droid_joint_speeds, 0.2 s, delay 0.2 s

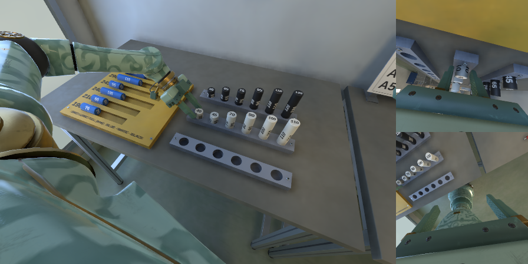R joints 139 28 -93 101 -95 123 -148, 399 -100 354, 0 0 -100, 0 -100 0, 110. L joints 87 76 -98 97 147 -58 -62, 478 317 40, 18 -68 -71, 97 26 0, 38. Torso joints 287. Base. Head 38 52. Camera 146 46 465, 49 38 -79, 61 -79 0

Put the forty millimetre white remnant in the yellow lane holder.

[0.00, 0.00, 0.00, 0.00, 0.00, 0.00, 0.00, 0.00, -0.01, 0.00, 0.00, 0.00, -0.01, 0.01, 0.00, 0.65, 0.000, 0.000, 0.000, 0.00, 0.00, 0.00]
